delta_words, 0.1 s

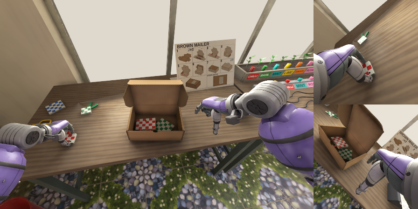R 191 389 300, 0 100 0, -43 0 90, 64, tips 15 -7 124, 15 101 125, 6 43 74, -10 40 66. L -403 516 300, 0 100 1, 16 0 -99, 29, tips 15 -15 124, 15 -74 125, 6 -43 67, -10 -40 59. Base. Head -1 45. Camera 531, 0 71 71, 100 0 0

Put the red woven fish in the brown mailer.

R right 0t500500500i500499501m500500500r500500500 L right 4 up 12 near 1 tipaway 0 close 15t501486498i502513497m500500498r500499498
